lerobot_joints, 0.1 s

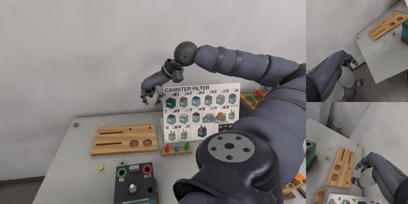R joints 61 106 -49 126 108 -58 -8, 383 -371 292, 0 0 -100, 86 52 0, 13, tips 15 27 125, 15 67 126, 6 44 74, -10 41 66, -22 39 60. L joints 65 66 -43 132 85 -80 22, 420 198 292, 0 0 -100, -76 65 0, 28, tips 15 -17 124, 15 -77 125, 7 -44 74, -10 -40 66, -21 -39 59. Torso joints 766. Base. Head -49 39. Camera 107 -65 629, 51 -58 -63, -75 -66 0
{"right_j1.pos": 60.8, "right_j2.pos": 105.6, "right_j3.pos": -49.5, "right_j4.pos": 126.5, "right_j5.pos": 108.3, "right_j6.pos": -58.2, "right_j7.pos": -8.1, "right_grip.pos": 14, "right_thumb_x.pos": 14.7, "right_thumb_y.pos": 26.9, "right_thumb_z.pos": 124.7, "right_index_x.pos": 15.4, "right_index_y.pos": 66.9, "right_index_z.pos": 125.7, "right_middle_x.pos": 6.2, "right_middle_y.pos": 43.5, "right_middle_z.pos": 74.0, "right_ring_x.pos": -10.0, "right_ring_y.pos": 40.6, "right_ring_z.pos": 66.4, "right_little_x.pos": -21.5, "right_little_y.pos": 38.7, "right_little_z.pos": 59.8, "left_j1.pos": 65.1, "left_j2.pos": 66.1, "left_j3.pos": -43.3, "left_j4.pos": 132.1, "left_j5.pos": 84.9, "left_j6.pos": -79.8, "left_j7.pos": 21.6, "left_grip.pos": 29, "left_thumb_x.pos": 15.0, "left_thumb_y.pos": -17.0, "left_thumb_z.pos": 124.2, "left_index_x.pos": 15.3, "left_index_y.pos": -76.6, "left_index_z.pos": 125.5, "left_middle_x.pos": 6.6, "left_middle_y.pos": -43.7, "left_middle_z.pos": 73.8, "left_ring_x.pos": -9.8, "left_ring_y.pos": -39.9, "left_ring_z.pos": 65.8, "left_little_x.pos": -21.5, "left_little_y.pos": -38.9, "left_little_z.pos": 59.2, "t1.pos": 766.1, "forward.pos": 0.0, "left.pos": 0.0, "turn_left.pos": 0.0, "pan.pos": -48.7, "tilt.pos": 39.0}

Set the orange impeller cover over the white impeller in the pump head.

{"right_j1.pos": 60.8, "right_j2.pos": 105.8, "right_j3.pos": -49.6, "right_j4.pos": 126.6, "right_j5.pos": 108.4, "right_j6.pos": -58.1, "right_j7.pos": -8.3, "right_grip.pos": 13, "right_thumb_x.pos": 15.0, "right_thumb_y.pos": 26.7, "right_thumb_z.pos": 124.5, "right_index_x.pos": 15.4, "right_index_y.pos": 66.8, "right_index_z.pos": 125.7, "right_middle_x.pos": 6.4, "right_middle_y.pos": 43.1, "right_middle_z.pos": 73.7, "right_ring_x.pos": -10.0, "right_ring_y.pos": 40.7, "right_ring_z.pos": 65.8, "right_little_x.pos": -21.3, "right_little_y.pos": 38.7, "right_little_z.pos": 59.8, "left_j1.pos": 65.1, "left_j2.pos": 66.1, "left_j3.pos": -43.2, "left_j4.pos": 132.2, "left_j5.pos": 84.8, "left_j6.pos": -79.8, "left_j7.pos": 21.7, "left_grip.pos": 29, "left_thumb_x.pos": 14.8, "left_thumb_y.pos": -17.0, "left_thumb_z.pos": 124.2, "left_index_x.pos": 15.3, "left_index_y.pos": -76.6, "left_index_z.pos": 125.5, "left_middle_x.pos": 6.6, "left_middle_y.pos": -44.3, "left_middle_z.pos": 73.0, "left_ring_x.pos": -9.8, "left_ring_y.pos": -39.8, "left_ring_z.pos": 65.8, "left_little_x.pos": -21.3, "left_little_y.pos": -38.9, "left_little_z.pos": 59.3, "t1.pos": 766.0, "forward.pos": 0.0, "left.pos": 0.0, "turn_left.pos": -7.0, "pan.pos": -48.6, "tilt.pos": 39.0}
